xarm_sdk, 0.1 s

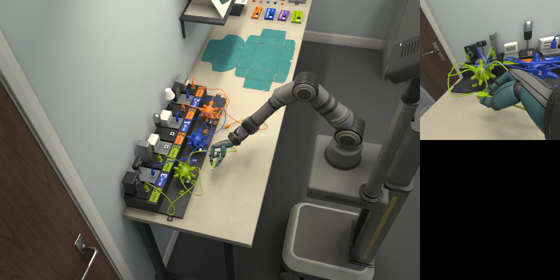R 562 166 94, 5 85 -53, 100 -7 -3, 2, tips 14 29 105, 13 50 105, 6 38 52. Base. Camera 200 1143 1491, 23 -60 -77, -96 -28 -7
arm.set_servo_cartesian([562.4, 166.4, 94.2, -176.5, -58.1, 82.8])
arm.set_gripper_position(24)
arm.move_thumb(14.4, 29.1, 104.5)
arm.move_index(13.1, 49.7, 105.5)
arm.move_middle(5.6, 38.2, 52.5)
base.move(0.0, 0.0, 0.0)

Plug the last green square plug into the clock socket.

arm.set_servo_cartesian([550.3, 152.8, 126.3, -158.3, -62.9, 75.0])
arm.set_gripper_position(0)
arm.move_thumb(15.4, 39.1, 100.5)
arm.move_index(15.1, 38.7, 101.5)
arm.move_middle(5.6, 38.2, 52.3)
base.move(0.0, 0.1, 0.0)
